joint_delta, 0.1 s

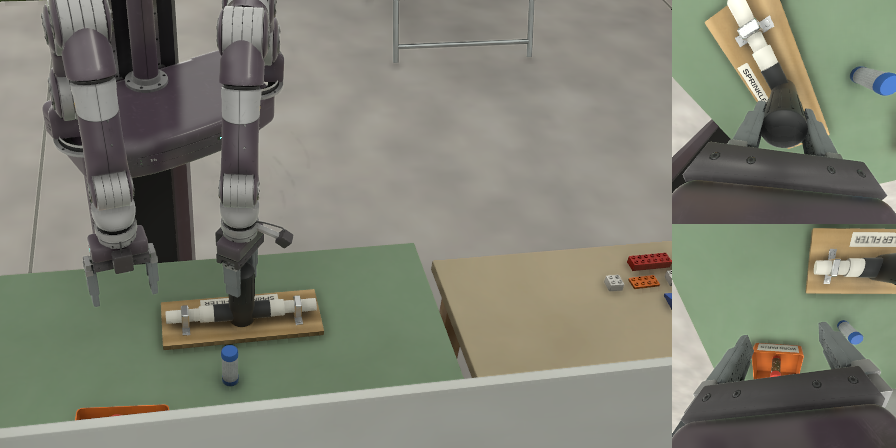R joints 16 15 32 114 0 16 0, 363 -275 192, 5 -1 -100, 26 96 0, 92. L joints -36 36 35 84 -1 25 -116, 388 -47 119, 0 0 -100, 46 -89 0, 50. Torso joints 820. Base. Camera 1490 -720 1353, -59 48 -64, 59 80 6

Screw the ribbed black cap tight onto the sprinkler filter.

R500500500500500500500500 L500504497496505509475530
